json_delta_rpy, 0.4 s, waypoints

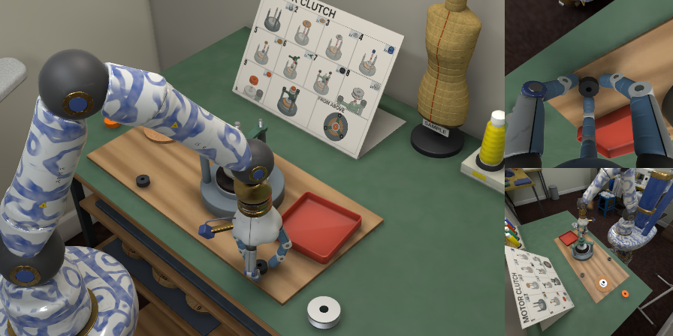R 390 -189 828, 0 0 -100, 86 50 0, 33, tips 0 -25 147, 21 12 147, -21 12 147. Base. Camera -227 -881 1872, 50 56 -66, 71 -70 -5

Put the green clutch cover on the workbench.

{"arm": {"position": {"x": 0.3, "y": 0.4, "z": 41.0}, "rotation": {"roll": 0.1, "pitch": 0.2, "yaw": -3.5}, "grip": 0.35, "thumb": {"thumb_x": 0.0, "thumb_y": -9.3, "thumb_z": 0.0}, "index": {"index_x": 8.5, "index_y": 4.6, "index_z": 0.1}, "middle": {"middle_x": -8.5, "middle_y": 4.8, "middle_z": 0.0}}, "base": {"forward": -0.2, "left": 0.0, "turn_left": 0.0}}
